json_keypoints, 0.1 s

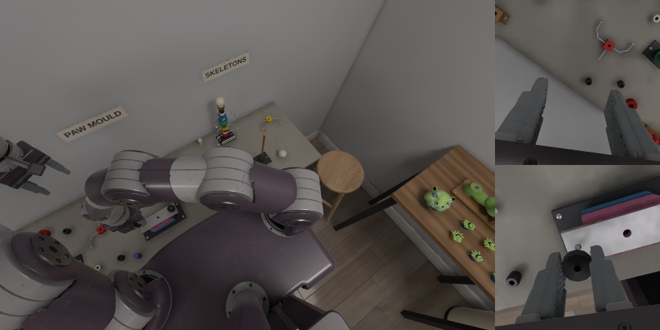R 331 215 108, 0 0 -100, -11 -99 0, 27. L 466 299 338, 1 -1 -100, -48 88 -1, 58. Base. Camera -5 -30 888, 37 -24 -90, -53 -85 0
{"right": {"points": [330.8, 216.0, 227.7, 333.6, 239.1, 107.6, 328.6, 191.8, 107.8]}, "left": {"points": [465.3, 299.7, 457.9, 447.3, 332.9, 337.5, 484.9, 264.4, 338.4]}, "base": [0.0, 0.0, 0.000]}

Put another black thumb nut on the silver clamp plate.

{"right": {"points": [330.9, 215.5, 216.6, 333.3, 233.8, 96.6, 329.3, 196.5, 96.7]}, "left": {"points": [465.2, 299.8, 457.9, 447.2, 333.0, 337.5, 484.9, 264.5, 338.3]}}
